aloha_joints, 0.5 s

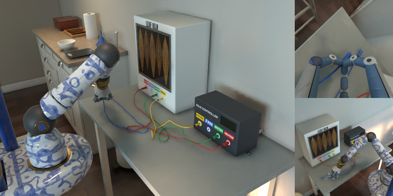R joints 4 54 57 110 109 -16 -102, 440 417 46, 13 58 -80, 94 18 28, 1, tips 0 -10 133, 5 3 130, -8 6 133. Torso joints 536. Base. Camera -9 -946 758, 42 78 -46, 87 -50 -5
[0.077, 0.938, 0.999, 1.911, 1.902, -0.287, -1.779, 0.01, 0.000, -0.010, 0.133, 0.005, 0.003, 0.130, -0.008, 0.006, 0.133, 0.536, 0.000, 0.000, 0.000]

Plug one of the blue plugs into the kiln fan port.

[-0.084, 0.644, 0.717, 1.977, 1.875, -0.129, -1.326, 0.00, 0.000, -0.001, 0.127, -0.002, -0.001, 0.125, 0.002, -0.001, 0.124, 0.536, 0.000, 0.000, 0.000]
